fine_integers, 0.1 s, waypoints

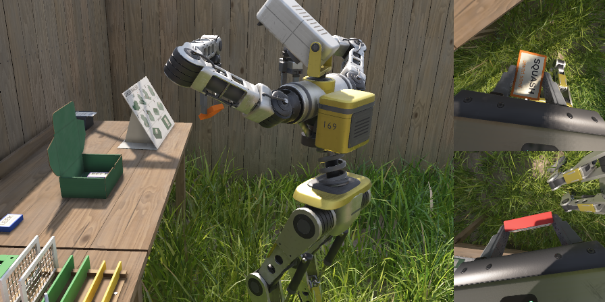R 309 -219 1112, 0 0 -100, -91 42 0, 78. L 309 222 1112, 0 0 -100, 1 -100 0, 48. Base. Camera -700 1198 1483, 65 -68 -35, -72 -69 2
30865,-21918,111235,-16959,26397,-1,7822,30877,22159,111240,31402,118,6,4837,0,0,0

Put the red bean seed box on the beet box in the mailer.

30987,-21974,111194,-16971,26394,113,7600,30986,22144,111218,31413,-16,-8,4474,1169,-2,206
